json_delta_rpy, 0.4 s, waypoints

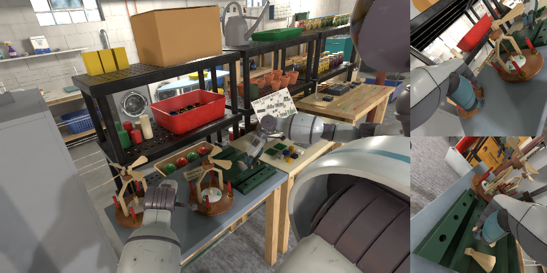R 783 -230 817, 22 2 -98, -11 99 0, 0, tips 21 45 153, 24 72 154, 8 54 89. L 662 291 928, 33 2 -94, -85 45 -28, 16, tips 21 -33 153, 23 -84 155, 9 -54 93. Base. Camera 1 453 1546, 79 -42 -46, -52 -85 -11

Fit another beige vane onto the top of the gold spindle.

{"right": {"position": {"x": -0.1, "y": 0.1, "z": 22.7}, "thumb": {"thumb_x": 0.9, "thumb_y": 10.9, "thumb_z": -3.4}, "index": {"index_x": 1.6, "index_y": -10.3, "index_z": -3.6}, "middle": {"middle_x": 0.0, "middle_y": 0.4, "middle_z": -6.2}}, "left": {"position": {"x": -0.1, "y": 0.0, "z": 0.1}, "thumb": {"thumb_x": 0.2, "thumb_y": -0.1, "thumb_z": 0.0}, "index": {"index_x": 0.0, "index_y": -0.3, "index_z": 0.0}, "middle": {"middle_x": 0.0, "middle_y": 0.2, "middle_z": -0.2}}, "base": {"forward": -0.1, "left": 0.0, "turn_left": 0.0}}
